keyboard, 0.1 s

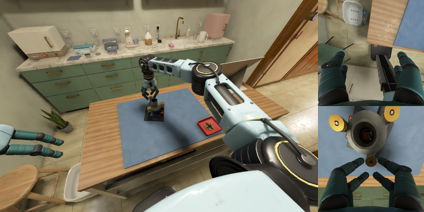R -57 461 529, 0 100 0, -95 0 -31, 29, tips 18 -22 131, 19 23 132, -19 12 128, -19 -12 128. L -329 282 81, 0 100 0, 88 0 47, 112, tips 19 66 131, 19 -66 131, -19 -66 131, -19 66 131. Base. Head -28 47. Camera 578, 0 73 69, 100 0 0

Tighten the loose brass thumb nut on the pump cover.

R> a3 s3 q10 middle 0 1 0 ring 0 -1 0
